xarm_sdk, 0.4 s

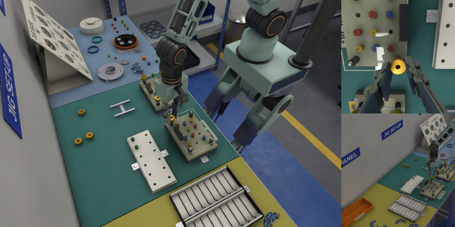R 449 52 86, 0 0 -100, 97 22 0, 26. Base. Camera 724 527 756, -32 -56 -77, -87 49 0
arm.set_servo_cartesian([449.2, 51.5, 86.2, 179.8, -0.2, 103.0])
arm.set_gripper_position(158)
base.move(0.0, 0.0, 0.0)

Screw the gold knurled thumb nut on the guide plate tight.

arm.set_servo_cartesian([449.0, 51.5, 86.2, 180.3, -0.3, 51.9])
arm.set_gripper_position(3)
